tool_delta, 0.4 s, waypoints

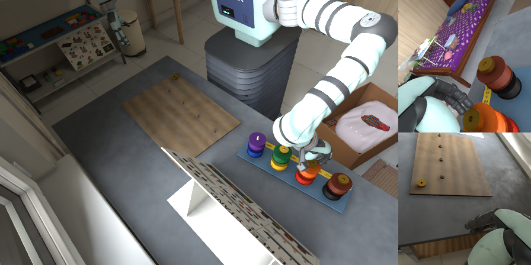R -363 599 1019, 30 89 33, 2 34 -94, 81, tips 13 -10 103, 18 89 104, 3 90 105. L 285 650 365, 0 100 -1, -98 -1 -22, 33, tips 13 -16 104, 20 -62 105, 5 -63 105. Base. Camera 1500, -6 80 60, 100 7 0

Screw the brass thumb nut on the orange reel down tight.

R500500500500500500500t500500500i500500500m500500500 L501502501501500407501t500500500i500500500m500499500 B500500500
